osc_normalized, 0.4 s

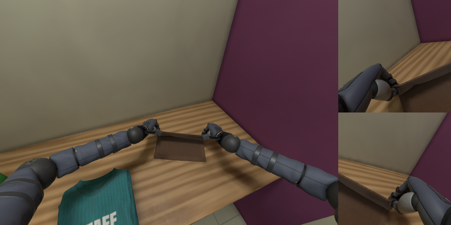R 620 -200 107, 32 26 -91, 95 -9 31, 0, tips 14 38 125, 23 49 125, 3 50 126, -12 47 122, -28 49 110. L 644 64 110, 26 -32 -91, -95 9 -30, 0, tips 14 -38 125, 18 -51 126, 3 -48 126, -13 -47 122, -28 -49 109. Base. Head 0 41. Camera 135 0 702, 75 0 -66, 0 -100 0

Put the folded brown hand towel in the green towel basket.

[-0.196, 0.020, -0.126, -0.048, -0.167, 0.011, 1.00, 0.000, 0.000, 0.000, 0.000, 0.000, 0.000, 0.000, 0.000, 0.000, 0.000, 0.000, 0.000, 0.000, 0.000, 0.000, -0.209, 0.028, -0.126, 0.009, -0.170, 0.035, 1.00, 0.000, 0.000, 0.000, 0.000, 0.000, 0.000, 0.000, 0.000, 0.000, 0.000, 0.000, 0.000, 0.000, 0.000, 0.000, 0.000, 0.000, 0.000, 0.000, 0.000]
